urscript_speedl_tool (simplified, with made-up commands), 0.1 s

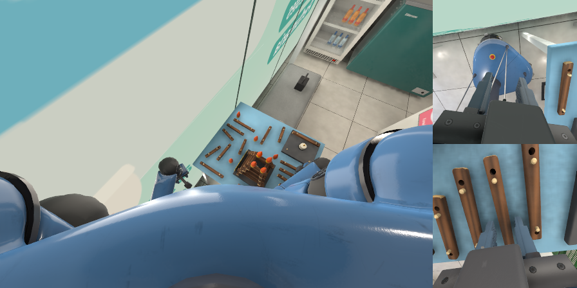R 465 840 174, -1 100 -1, 52 1 85, 33. L -186 776 156, 0 100 0, 80 0 59, 42. Base. Camera 860, 0 91 42, 100 0 0

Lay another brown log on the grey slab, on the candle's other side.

right: speedl(in_tool([0.005, -0.004, 0.013, -0.02, -0.06, 0.00]), a=5)
right: rq_move(255)
left: speedl(in_tool([0.000, 0.000, 0.000, 0.00, 0.00, 0.00]), a=5)
left: rq_move(141)
set_base([0.000, 0.000, 0.00])
